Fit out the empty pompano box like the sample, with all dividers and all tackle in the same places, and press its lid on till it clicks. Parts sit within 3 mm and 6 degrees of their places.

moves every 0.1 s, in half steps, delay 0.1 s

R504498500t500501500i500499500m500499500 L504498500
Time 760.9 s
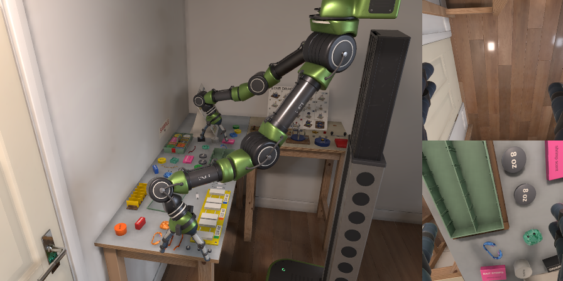C524 R500684664500600500405500532126t500425646i512574647m488574647e558598637 L472684444500600500595500468126t500575645i512426647m488426647e535612481

R501498494500484500500t500509500i500491500m500491500 L508490503505502513500
R496500483500462500500t500512500i500488500m500488500 L514480505511504533500
R491502471500440500500t500511500i500489500m500489500 L526474517517510548500
R490504465500426500500t500510499i500490499m500490499 L549476535519520552500
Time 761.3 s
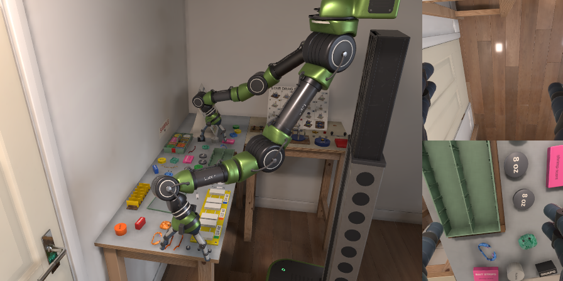C524 R499684663500600500402500519112t500435646i512564647m488564647e557598636 L473682444489599504594512467126t500575645i512426647m488426647e540615482

R490504461500420500500t500511500i500489500m500489500 L571482556518534542500
R492504461500418502500t500511500i500489500m500489500 L587496575511544525500
R494506461500418500500t500512500i500488500m500488500 L592508586503550508500
R496506461500418500500t500511500i500489500m500489500 L586516585496548496500
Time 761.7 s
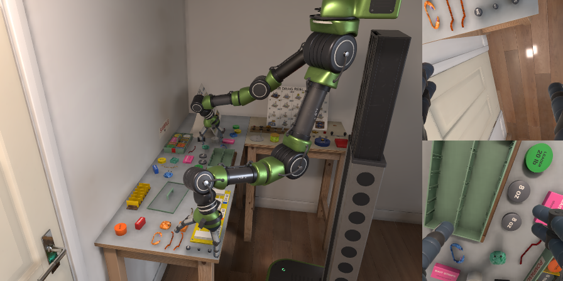C524 R496685656500600500404500472088t500447646i512552647m488552647e558601628 L485680454470594518580535451126t500575645i512426647m488426647e562627490

R498506458502418500500t500511500i500489500m500489500 L575516574495542493500
R501508454502418502500t500502500i500498500m500498500 L560512557500532498500
R508510441500420502500t500511499i500491499m500491499 L546506539504524502500
R525514418500430500500t500504500i500496500m500496500
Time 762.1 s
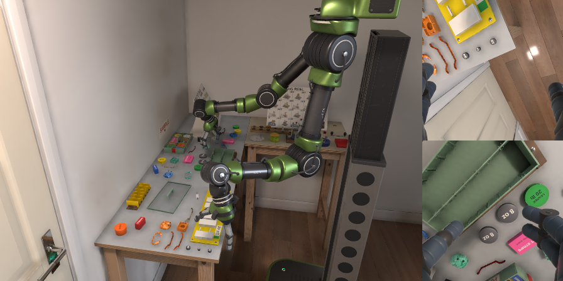C524 R495687648500600500429500429069t500457646i512542647m488542647e564609620 L497683466477594523567533433126t500575645i512426647m488426647e577631498

R543520396500444500500t500511498i500491499m500491499
R566524384502462500500t500499500i500499500m500499500 L504498502
R585526384500476500500i500501500m500501500
R602524390500484500500
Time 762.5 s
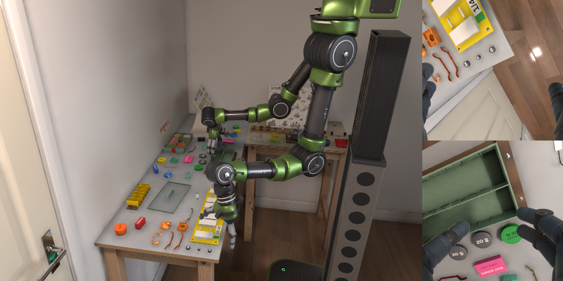C524 R502690630500600500455500411055t500464645i512536646m488536646e578619611 L499683468477594525563534431126t500575645i512426647m488426647e581631500

R609524399498486500500
R608522409498488500500
R597518422498490500500
R577514440500492500500
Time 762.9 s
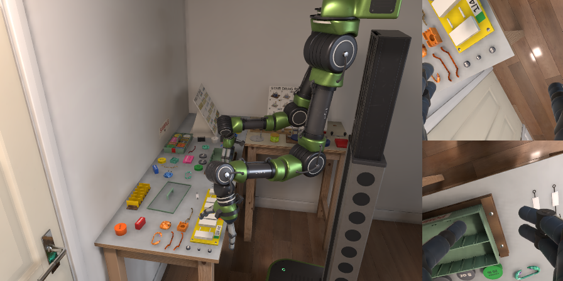C524 R518694614500600500462500407060t500461645i512538646m488538646e597628605 L499683468477594525564534431126t500575645i512426647m488426647e580631500

R555510457500494500500
R531506477
hold
hold
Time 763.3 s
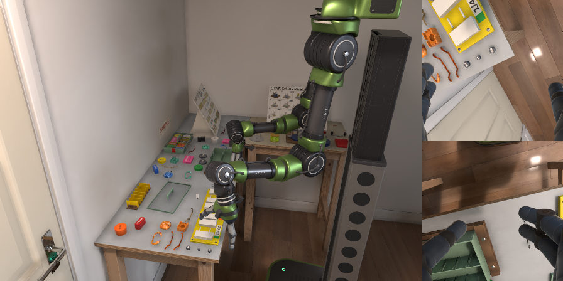C524 R528696605500600501466501406060t500461645i512538646m488538646e607630604 L499683468477594525564534431126t500575645i512426647m488426647e580631500

hold
hold
hold
R504498502 L506498503
hold
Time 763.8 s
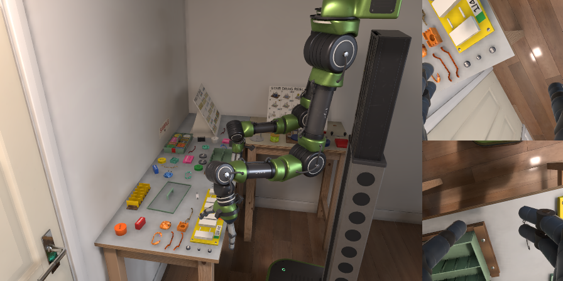C524 R529696605500600500466500406060t500461645i512538646m488538646e607630604 L499683468477594525564534431126t500575645i512426647m488426647e580631500

R504498502
hold
hold
B501500500
B506500499
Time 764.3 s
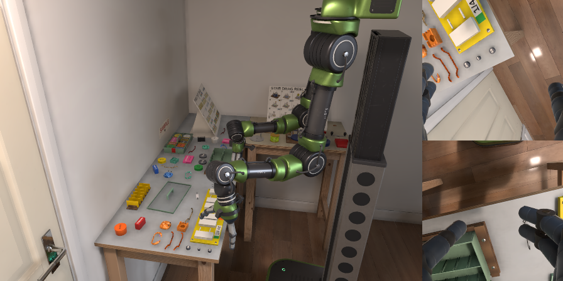C524 R529696605500600500466500406060t500461645i512538646m488538646e607630604 L500683468477594525564534431126t500575645i512426647m488426647e581631500

L502498500 B515500496
B524499494
B532499493
B539499491
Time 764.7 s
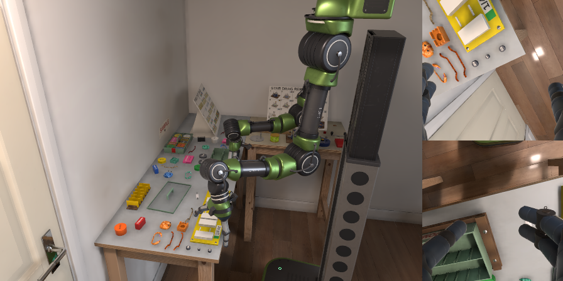C524 R523695608499600501465500406060t500461645i512538646m488538646e602630606 L492682472477594526563535430126t500575645i512426647m488426647e575631502

B545499489
B549499488
B553498488
B556498487
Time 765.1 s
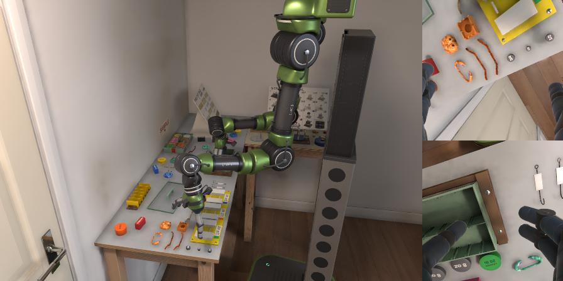C524 R505696619500600500462500408060t500461645i512538646m488538646e586630614 L470683484478594526560534428126t500575645i512426647m488426647e555631510

B557498487
B557499487
B556498487
B553498487
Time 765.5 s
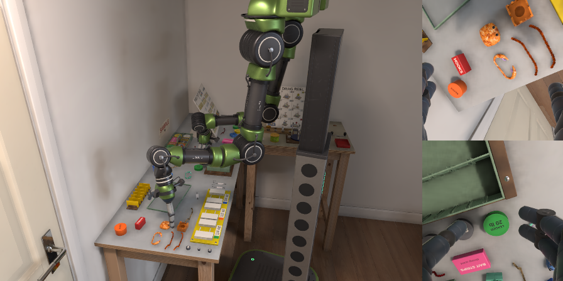C524 R485696633500600500458500409060t500461645i512538646m488538646e565630624 L444683499479594527557534426126t500575645i512426647m488426647e530631522

B548499489
B542499490
B536499492
B529499493
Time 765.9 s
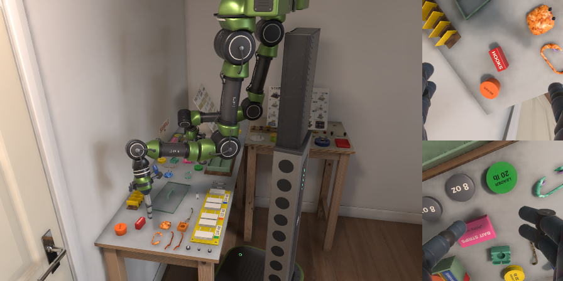C524 R468696645500600500455500411060t500461645i512538646m488538646e549630634 L423683513480594528555534424126t500575645i512426647m488426647e510631533

B521500495
B512500497
hold
hold
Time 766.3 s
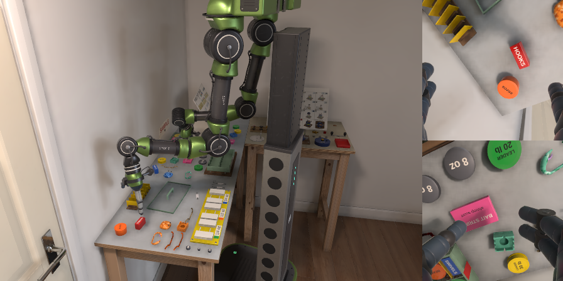C524 R462696650500600500454500411060t500461645i512538646m488538646e541630638 L415683518481594528554534423126t500575645i512426647m488426647e501631538

R522502484500484500500 B500500500
R537508470500466500500
R553514453500450500500
R560516446500442500500
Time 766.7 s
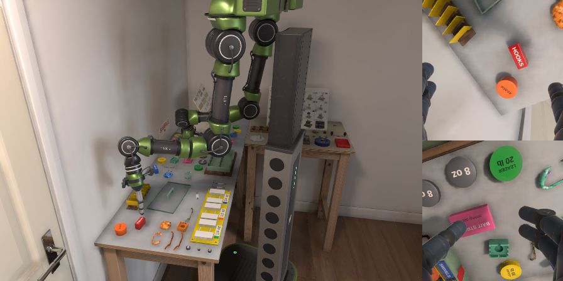C524 R466697646500600500465500406060t500461645i512538646m488538646e544630638 L416682517480594528554534423126t500575645i512426647m488426647e500631538

R558514450500446500500
R549510459500456500500
R533504475498472502500
hold
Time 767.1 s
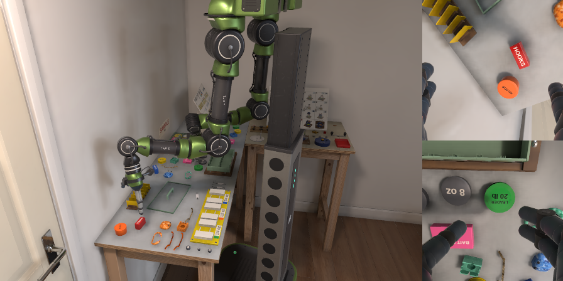C524 R475699638500600501494501400060t500461645i512538646m488538646e556631639 L416683518480594528554534423126t500575645i512426647m488426647e500631538

hold
R502500500500500500500
hold
hold
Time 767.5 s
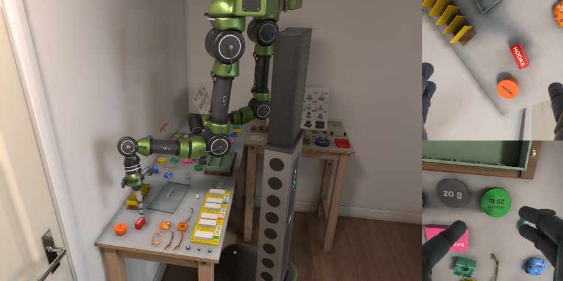C524 R476699637500600500498500400060t500461645i512538646m488538646e559631640 L415683518480594528554534423126t500575645i512426647m488426647e500631538

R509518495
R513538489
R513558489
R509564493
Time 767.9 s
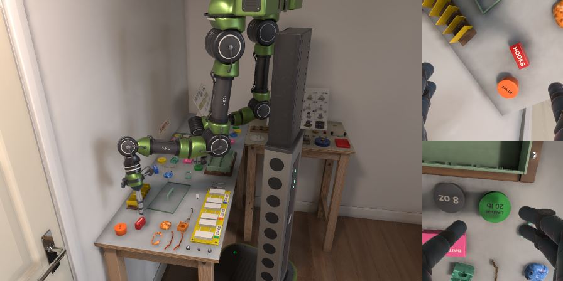C524 R477703636500600500498500400060t500461645i512538646m488538646e559631640 L416683518480594528554534423126t500575645i512426647m488426647e500631538

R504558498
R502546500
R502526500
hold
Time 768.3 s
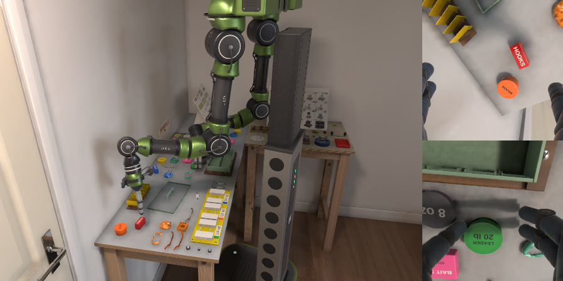C524 R478713635500600500498500400060t500461645i512538646m488538646e557631640 L415683518480594528554534423126t500575645i512426647m488426647e500631538

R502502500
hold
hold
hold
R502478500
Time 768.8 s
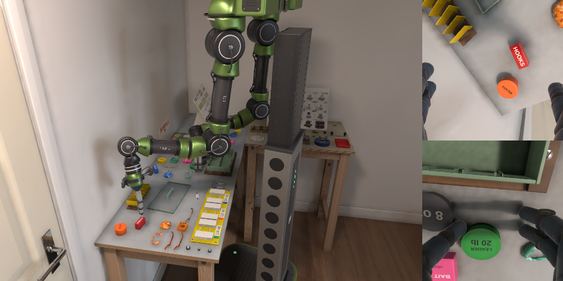C524 R478714635500600500498500400060t500461645i512538646m488538646e557631639 L416683518480594528554534423126t500575645i512426647m488426647e500631538

R502454500
R504430500
R502422502
R489436509
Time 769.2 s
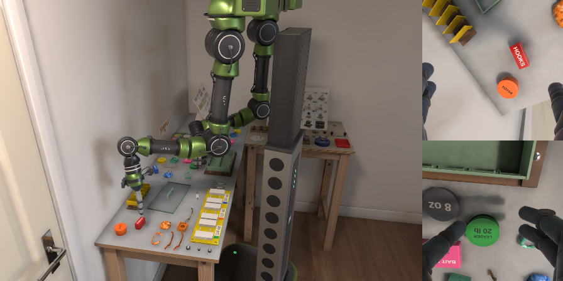C524 R478706635499600500498500400060t500461645i512538646m488538646e558631640 L415683518480594528554534423126t500575645i512426647m488426647e500631538

R476458518
R467482523500500498500
R470496521
R480502514
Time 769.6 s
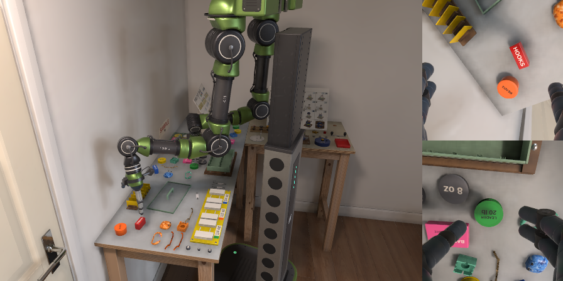C524 R473699638500600500498500400060t500461645i512538646m488538646e557631640 L416683518480594528554534423126t500575645i512426647m488426647e500631538

R491500507
hold
hold
hold
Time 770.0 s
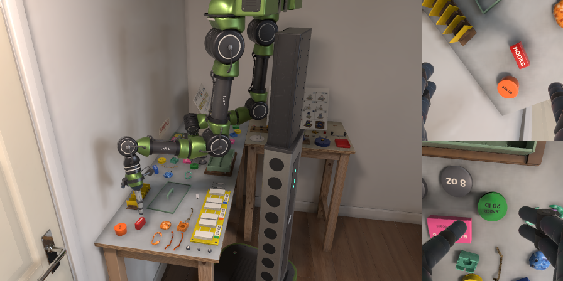C524 R471699639500600500498500400060t500461645i512538646m488538646e555631639 L415683518480594528554534423126t500575645i512426647m488426647e500631538

R502500500
hold
hold
R502500500
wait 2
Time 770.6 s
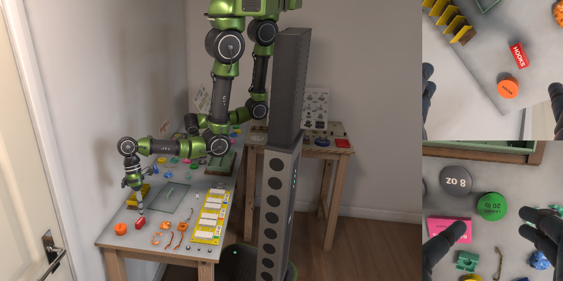C524 R471699639500600500498500400060t500461645i512538646m488538646e555631639 L415683518480594528554534423126t500575645i512426647m488426647e500631538

R502520500500518500500
R502540500500532500500
R502558502500532502500
R502564502500520502500
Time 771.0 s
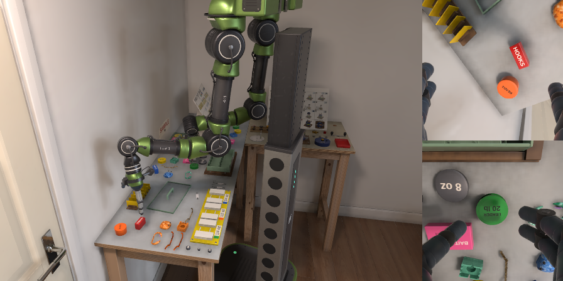C524 R471704639500600500487500401060t500461645i512538646m488538646e553631639 L416683518480594528554534423126t500575645i512426647m488426647e500631538

R502558500
R504544500500504500500
R504524500
R502510500
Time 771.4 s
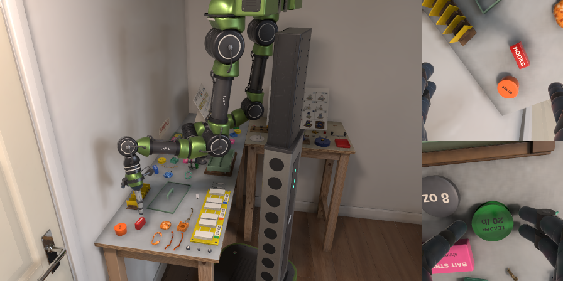C524 R471713639500600500480500402060t500461645i512538646m488538646e549631638 L415683518480594528554534423126t500575645i512426647m488426647e500631538

hold
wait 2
Rt500505500i500495500m500495500
hold
Rt500505500i500495500m500495500
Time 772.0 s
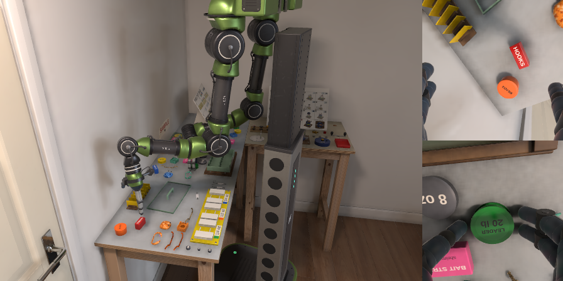C524 R471714639500600500480500402057t500463645i512536646m488536646e548631638 L416683518480594528554534423126t500575645i512426647m488426647e500631538

Rt500505500i500495500m500495500
Rt500505500i500495500m500495500
Rt500505500i500495500m500495500
Rt500505500i500495500m500495500
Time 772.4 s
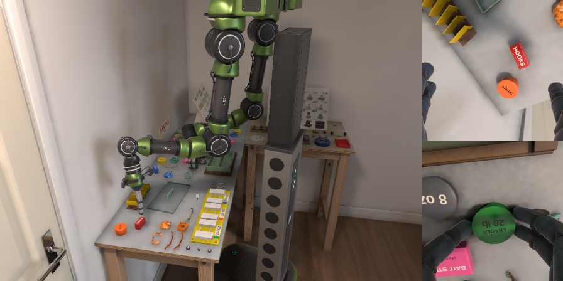C524 R471714639500600500480500402046t500468645i512531647m488531647e548631638 L416683518480594528554534423126t500575645i512426647m488426647e500631538

Rt500501500i500499500m500499500
Rt500505499i500497499m500497499
Rt500509497i500494498m500494498
Rt500512497i500492498m500491498
hold
R502490500i500491499
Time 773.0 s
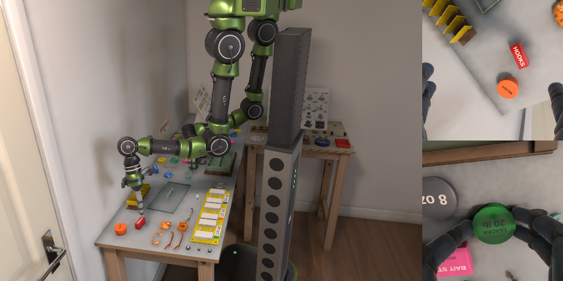C524 R471714639500600500480500402042t500471645i512529646m488530646e548631638 L416683518480594528554534423126t500575645i512426647m488426647e500631538

R502474500
R502456500i500491498m500491498
R502440500
R514436501
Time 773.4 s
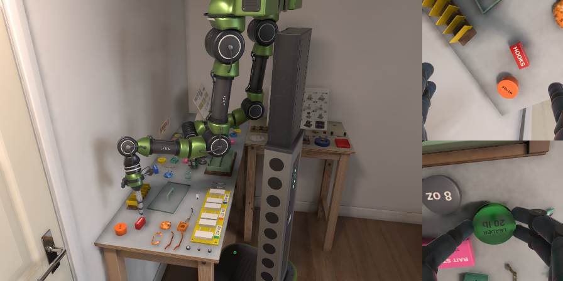C524 R471709639500600500480500402042t500471645i512529647m488530646e549631638 L415683518480594528554534423126t500575645i512426647m488426647e500631538

R534440502
R566456501
R597476500
R615492500
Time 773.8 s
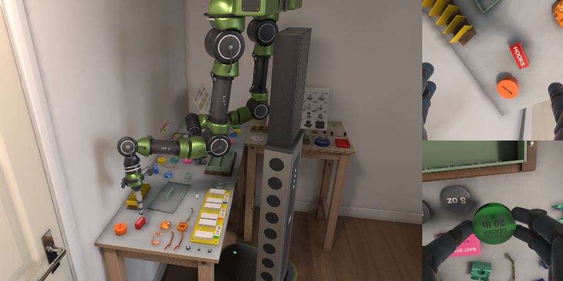C524 R478700639500600500480500402042t500471645i512529646m488529646e556631639 L415683518480594528554534423126t500575645i512426647m488426647e500631538

R617500500
R597508500
R570518499
R540520500
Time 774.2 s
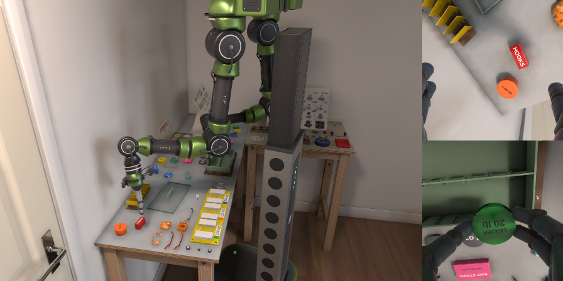C524 R496700638500600500480500402042t500471645i512529646m488529646e573630644 L416682518480594528554534423126t500575645i512426647m488426647e500631538

R520514500
hold
hold
hold
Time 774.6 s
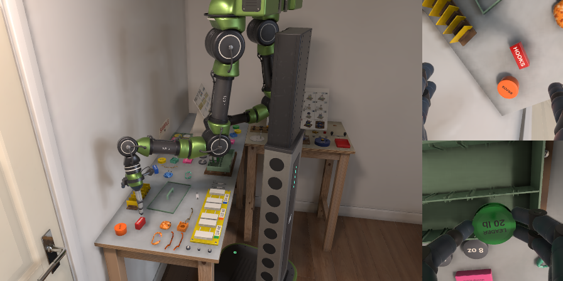C524 R500702638500600500480500402042t500471645i512529646m488529646e577629646 L415683518480594528554534423126t500575645i512426647m488426647e500631538

R502510498498498500500
R504524498t500508499i500493499m500493499
R502534498498498500500t500506499i500494499m500494499
R502538500i500495499
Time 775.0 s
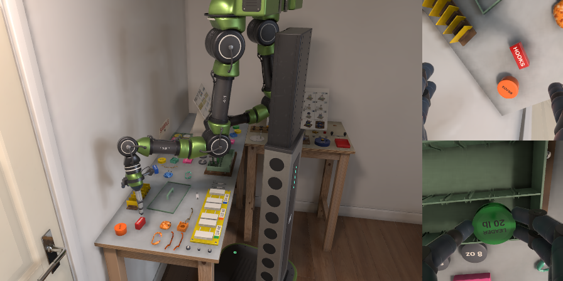C524 R500705638500600499481499402042t500470645i512529646m488529646e577629646 L416683518480594528554534423126t500575645i512426647m488426647e500631538

R502536500t500506499m500495499
R504534500t500505499
Ri500496499
R502510500m500496499
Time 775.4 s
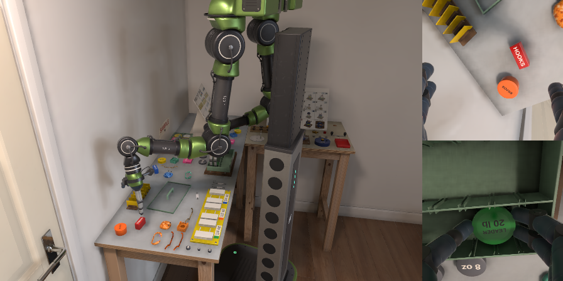C524 R500711638500600499481499402043t500470645i512529646m488529646e576629645 L415683518480594528554534423126t500575645i512426647m488426647e500631538

hold
Rt500505499
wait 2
Rt500502500i500498500m500498500
Rt500501500i500500501m500500501
Rt500498500i500502500m500502500
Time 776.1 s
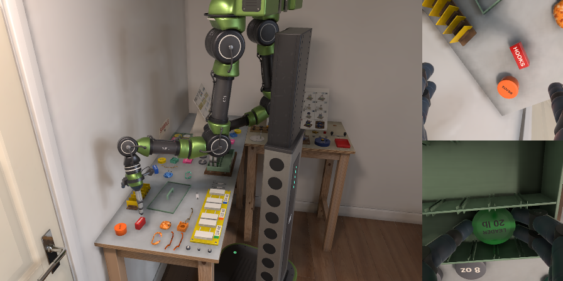C524 R500712638500600499481499402043t500469645i512530647m488530646e575629645 L416683518480594528554534423126t500575645i512426647m488426647e500631538

Rt500497500i500503500m500503500
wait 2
Rt500499500
Rt500499500
R502494498
R502482498
R502470500
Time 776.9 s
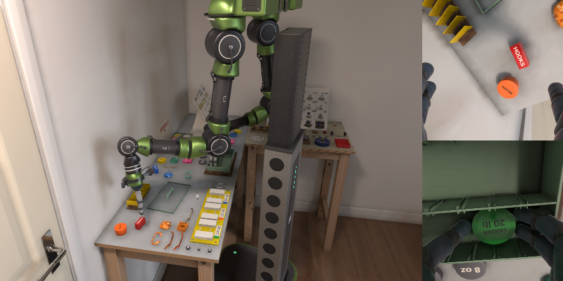C524 R500712638500600499481499402050t500466645i512533647m488533647e575629645 L416683518480594528554534423126t500575645i512426647m488426647e500631538

R502462500
R502458500
R502452500
R504452519
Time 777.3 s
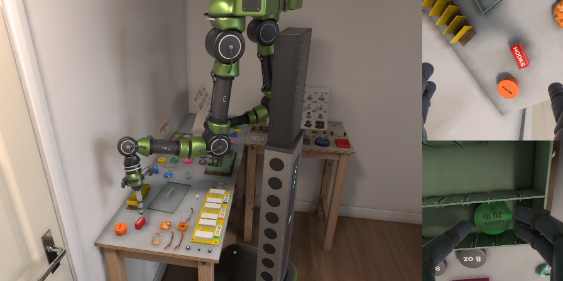C524 R500706638500600499481499402050t500466645i512533647m488533647e577629646 L416683518480594528554534423126t500575645i512426647m488426647e500631538

R509460551
R515472590
R519486623
R521496645
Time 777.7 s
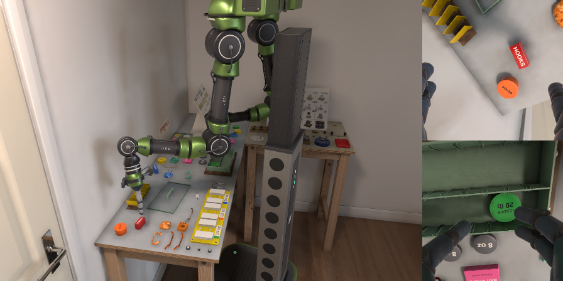C524 R501699645500600499481499402050t500466645i512533647m488533647e581628644 L415683518480594528554534423126t500575645i512426647m488426647e500631538

R522500655
R524502657
R524500657
R526502658
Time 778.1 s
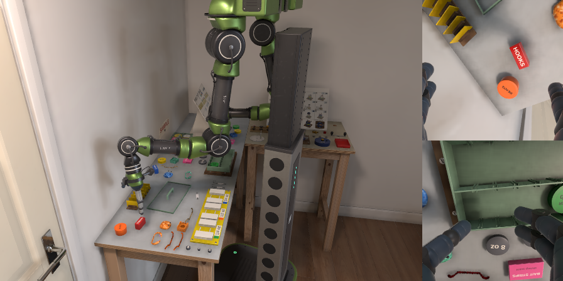C524 R505698671500600497481498402050t500466645i512533647m488533647e583627632 L416682518480594528554534423126t500575645i512426647m488426647e500631538

R528502658
R534502656
R538500657
R542500655504500500500
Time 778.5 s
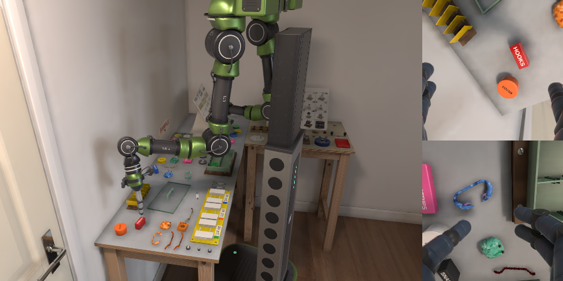C524 R510699697500600498481498402050t500466645i512533647m488533647e572629627 L416683518480594528554534423126t500575645i512426647m488426647e500631538

R544500655
R548500654
R550500652
R555500651
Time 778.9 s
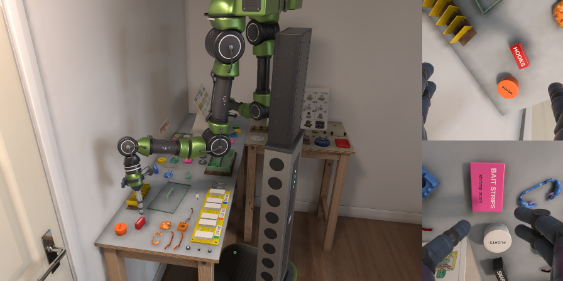C524 R518699724500600498481498402050t500466645i512533647m488533647e560631635 L416683518480594528554534423126t500575645i512426647m488426647e500631538

R559500649
R561500649
R563500649
R559500643
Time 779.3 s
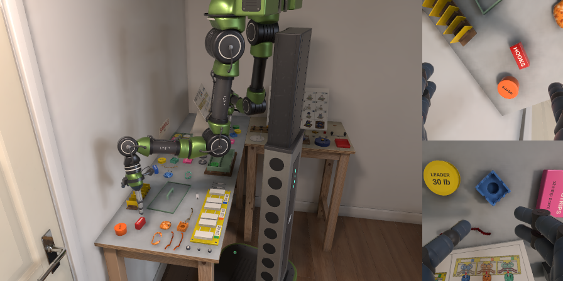C524 R528699750500600498481498402050t500466645i512533647m488533647e553630652 L416682518480594528554534423126t500575645i512426647m488426647e500631538

R556498635
R548498614
R539498591
R526498559
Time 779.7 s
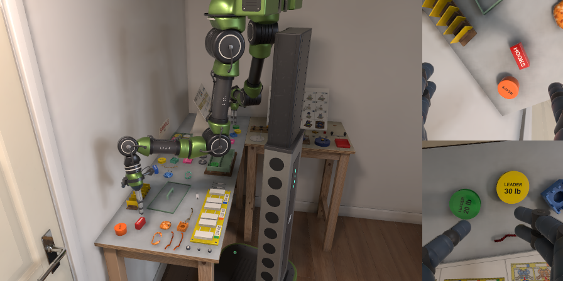C524 R538700773500600499481499402050t500466645i512533647m488533647e551625674 L416682518480594528554534423126t500575645i512426647m488426647e500631538

R515496532504500500500
hold
hold
hold
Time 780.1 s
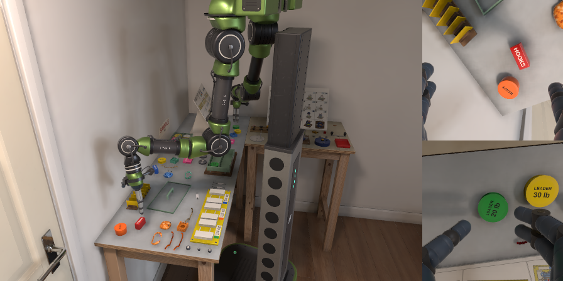C524 R542700781500600500481500402050t500466645i512533647m488533647e551621681 L416682518480594528554534423126t500575645i512426647m488426647e500631538

hold
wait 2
R500498498
R500498496
hold
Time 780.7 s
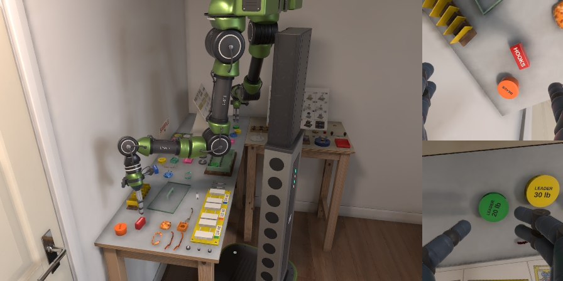C524 R542700781500600500481500402050t500466645i512533647m488533647e551622681 L416682518480594528554534423126t500575645i512426647m488426647e500631538

hold
hold
R500516498t500496500i500504500m500504500
R498538498t500495500i500505500m500505500
R498556498
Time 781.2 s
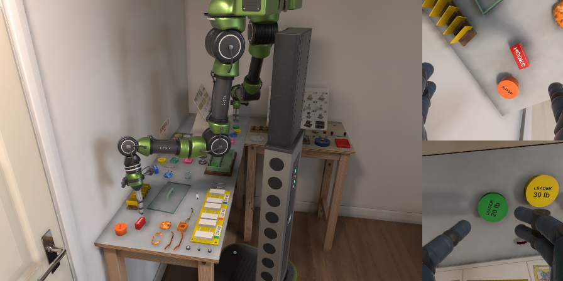C524 R542700781500600500481500402051t500466645i512533647m488533647e551622681 L416682518480594528554534423126t500575645i512426647m488426647e500631538

R498562500
R500556498
R500542498
R502524496
